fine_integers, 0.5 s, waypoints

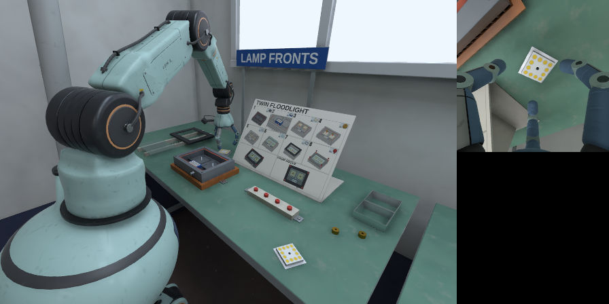R 501 337 58, 0 1 -100, 87 50 1, 84, tips 0 -50 146, 43 25 146, -43 25 147. Base. Camera -64 -452 450, 55 73 -41, 80 -60 -1
50079,33706,5827,15690,27209,127,8370,0,-4996,14646,4294,2469,14636,-4338,2496,14673,0,0,0

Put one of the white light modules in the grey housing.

49946,33777,4961,16122,26932,96,8427,0,-5039,14646,4291,2527,14637,-4375,2506,14675,0,-2,0
